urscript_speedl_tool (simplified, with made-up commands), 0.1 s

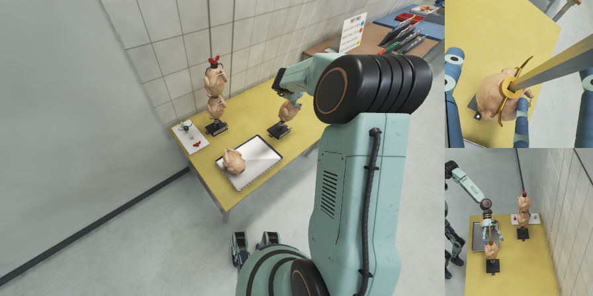R 375 469 639, 58 62 53, 67 1 -75, 121, tips 0 -82 147, 71 41 147, -33 26 155. Base. Head 0 56. Camera 755, 0 83 56, 100 0 0

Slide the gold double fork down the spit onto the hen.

speedl(in_tool([0.000, 0.000, 0.000, 0.00, 0.00, 0.00]), a=5)
rq_move(0)
set_thumb([0.000, 0.000, 0.000])
set_index([0.000, 0.000, 0.000])
set_middle([0.000, 0.000, 0.000])
set_base([0.000, 0.000, 0.00])
set_head([0.00, 0.00])
